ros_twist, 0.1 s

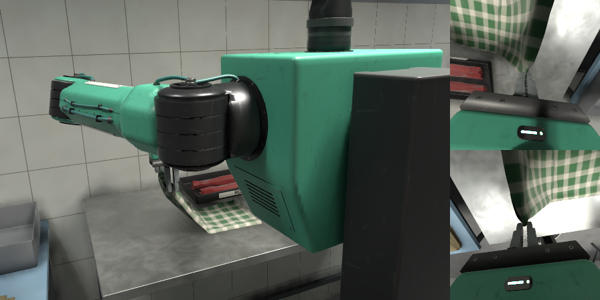R 526 118 176, -1 0 -100, -11 -99 0, 9. L 710 92 176, 0 -2 -100, 12 99 -2, 3. Base. Camera -440 481 567, 84 -47 -27, -49 -87 -3

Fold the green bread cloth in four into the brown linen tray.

right_twist: {linear: {x: -0.002, y: -0.062, z: 0.131}, angular: {x: 0.00, y: 0.00, z: 0.00}}
right_gripper: {position: 0.007}
left_twist: {linear: {x: -0.008, y: -0.052, z: 0.130}, angular: {x: 0.03, y: -0.02, z: 0.00}}
left_gripper: {position: 0.004}
cmd_vel: {linear: {x: 0.000, y: 0.000}, angular: {z: 0.00}}
